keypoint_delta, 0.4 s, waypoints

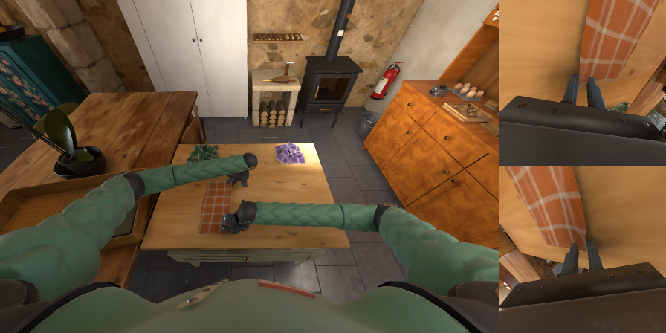R -110 807 285, -50 86 0, 86 50 0, 17. L -110 807 549, -51 86 0, -86 -51 1, 17. Base. Head 0 50. Camera 1609, 0 77 64, 100 0 0

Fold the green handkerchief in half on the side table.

R497498500492495499507504499 L496498499493496500508505500 B500500500
